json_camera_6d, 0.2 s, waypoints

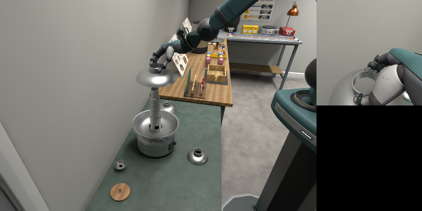R -6 -158 814, -57 80 19, -43 -49 76, 51, tips 16 14 124, 24 79 125, 7 81 125. Base. Camera 785, -1 -84 -55
{"arm": {"position": [-0.006, -0.158, 0.814], "rotation": [-0.698, -0.355, -0.621, -0.427, -0.490, 0.760], "gripper": 0.051, "thumb": [0.016, 0.014, 0.124], "index": [0.024, 0.079, 0.125], "middle": [0.007, 0.081, 0.125]}, "base": [0.000, 0.000, 0.000]}

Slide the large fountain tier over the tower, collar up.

{"arm": {"position": [-0.011, -0.159, 0.849], "rotation": [-0.698, -0.359, -0.620, -0.422, -0.494, 0.760], "gripper": 0.037, "thumb": [0.019, 0.043, 0.117], "index": [0.023, 0.063, 0.123], "middle": [0.006, 0.067, 0.122]}, "base": [0.000, 0.000, 0.001]}
